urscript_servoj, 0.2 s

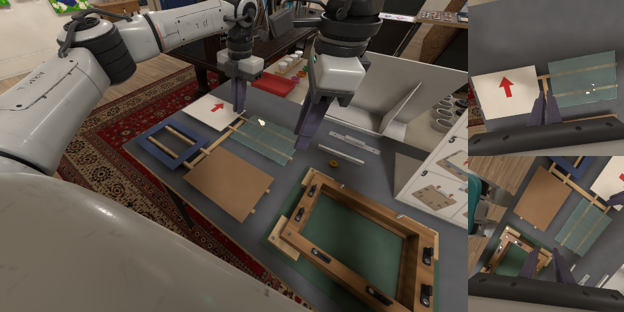R joints 123 6 -106 81 -56 85 -35, 439 21 169, 0 0 -100, 97 23 0, 34. L joints 96 29 -90 61 -87 95 18, 592 238 79, -1 0 -100, -24 -97 0, 6. Torso joints 307. Base. Camera 139 34 421, 58 28 -77, 44 -90 0
servoj([2.1392, 0.0965, -1.8485, 1.4051, -0.9759, 1.4818, -0.6054]) # right
rq_move(187) # right
servoj([1.6718, 0.5147, -1.5662, 1.0610, -1.5171, 1.6667, 0.3097]) # left
rq_move(242) # left
set_torso([0.307])
set_base([0.000, 0.000, 0.0000])

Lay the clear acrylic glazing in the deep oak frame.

servoj([2.1393, 0.0824, -1.9364, 1.3607, -0.9456, 1.4293, -0.2790]) # right
servoj([1.6515, 0.5097, -1.5717, 1.0559, -1.5250, 1.6446, 0.3435]) # left
rq_move(255) # left
set_base([0.000, 0.000, -0.0001])
